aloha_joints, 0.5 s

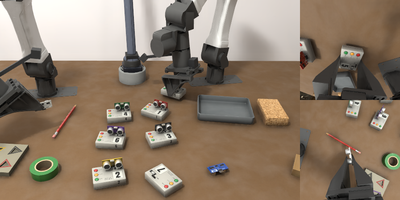R joints -19 11 111 75 66 42, 293 -279 86, -13 48 -87, 92 39 9, 13. L joints 59 -11 136 58 99 107, 154 118 25, 11 13 -99, -75 67 0, 49. Camera 1000 -105 480, -86 15 -49, 17 99 0
[1.025, -0.196, 2.373, 1.017, 1.733, 1.871, 0.66, -0.340, 0.198, 1.943, 1.312, 1.145, 0.737, 0.17]

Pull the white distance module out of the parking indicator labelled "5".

[1.024, -0.198, 2.416, 0.981, 1.733, 1.896, 0.80, -0.340, 0.198, 1.943, 1.312, 1.145, 0.737, 0.04]
